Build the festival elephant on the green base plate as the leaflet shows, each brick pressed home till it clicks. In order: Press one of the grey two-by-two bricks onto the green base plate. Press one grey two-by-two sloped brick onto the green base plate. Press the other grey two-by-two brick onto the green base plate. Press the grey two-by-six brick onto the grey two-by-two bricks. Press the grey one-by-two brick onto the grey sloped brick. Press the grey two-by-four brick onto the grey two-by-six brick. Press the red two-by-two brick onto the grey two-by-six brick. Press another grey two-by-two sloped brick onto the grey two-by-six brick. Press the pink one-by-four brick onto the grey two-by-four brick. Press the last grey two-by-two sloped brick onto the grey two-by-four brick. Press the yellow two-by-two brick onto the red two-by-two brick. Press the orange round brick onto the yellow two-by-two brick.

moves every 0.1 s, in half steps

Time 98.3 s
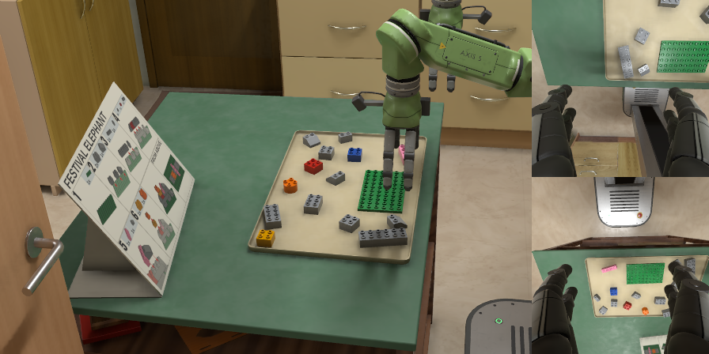C532 R583689644500600500477500403126t518426647i518574647m482574647r482426647e652647670 L551701573500600500523500597126t518574647i518426647m482426647r482574647e624660573

R500518500e499518498 L500518500e497518500
R498536501e500534500 L498536501e500534500
R498548501e500546500 L498548501e500546500
R500550500e500550500 L500550500e500548500
R503546500e500548500 L503546500e500548500
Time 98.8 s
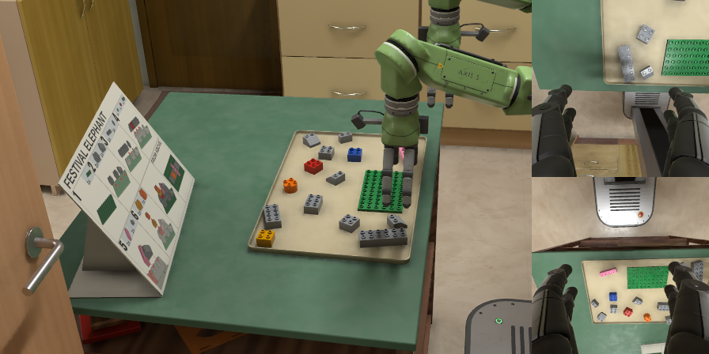C532 R582699644500600500477500403126t518426647i518574647m482574647r482426647e651656670 L550712573500600500523500597126t518574647i518426647m482426647r482574647e624668573

R504534499e500538500 L503534500e500540500
Re500522500 Le498522501
hold
hold
hold
hold
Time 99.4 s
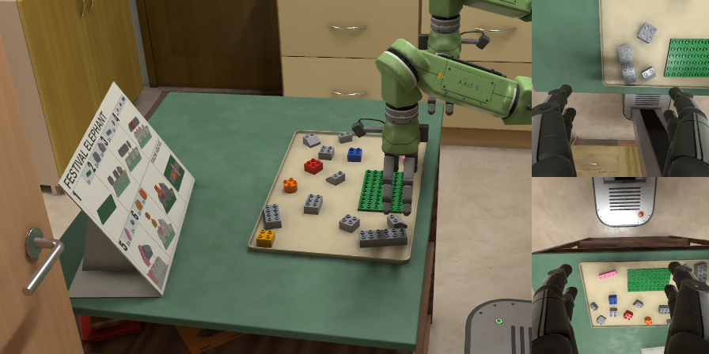C532 R582702644500600500477500403126t518426647i518574647m482574647r482426647e651661670 L550715573500600500523500597126t518574647i518426647m482426647r482574647e624674573

R495504503500494500500t500503500i500498500m500498500r500502500 L500502503500506500500t500497500i500503500m500503500r500497500
R485510510500484500500t500508500i500492500m500492500r500508500 L496506505499514498500t500492500i500509500m500509500r500491500
R465522520501464502500t500512500i500488500m500488500r500512500e477514492 L485516510498534494500t500488500i500512500m500512500r500488500e477498502
R445534532500444503500t500511500i500489500m500489500r500511500 L476524517496554491500t500489500i500511500m500511500r500489500
R428542540500428503500t500508500i500489500m500489500r500511500 L468530523495570489500t500492500i500511500m500511500r500489500
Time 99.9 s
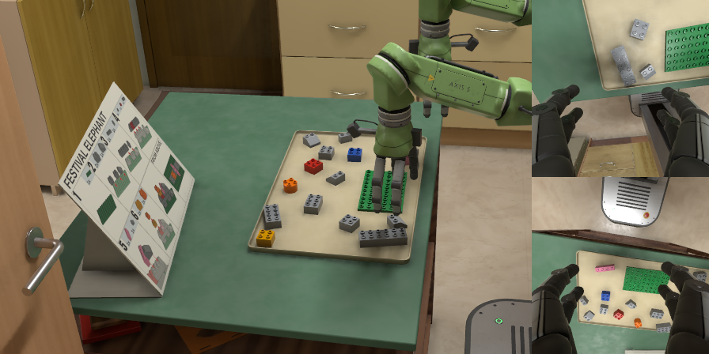C532 R576706648500600500501500400109t518438647i518562647m482562647r482438647e647663668 L548718575504600498544500590108t518562647i518438647m482438647r482562647e620674573

R419544546500420503500t500506500i500489500m500489500r500511500 L464532526493576490500t500494500i500511500m500511500r500489500
R418544547500416503500t500504500i500489500m500489500r500511500 L464532526491580491500t500495500i500511500m500511500r500489500
R418544547498416504500t500505500i500489500m500489500r500511500 L465532527490580493500t500495500i500511500m500511500r500489500
R418544547499416506500t500507500i500489500m500489500r500511500 L468532528488580494500t500493500i500511500m500511500r500489500
R419544548499416506500t500508500i500489500m500489500r500511500 L470530527488580497500t500492500i500511500m500511500r500489500
